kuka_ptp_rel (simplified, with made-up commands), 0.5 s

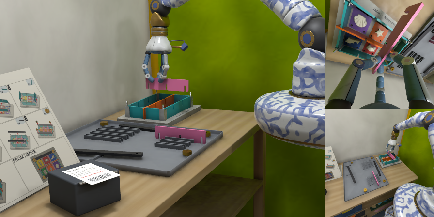R joints 23 49 22 71 -7 65 -94, 617 -68 938, -1 18 -98, 2 98 18, 14, tips 0 -4 145, 17 11 147, -17 11 147. Torso joints 538. Base. Camera -255 1605 1286, 44 -87 -24, -89 -45 -4

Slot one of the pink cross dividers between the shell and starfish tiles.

PTP_REL {A1 0.26, A2 9.31, A3 -1.16, A4 -13.63, A5 -0.98, A6 4.73, A7 -3.60}
GRIP(0.0)
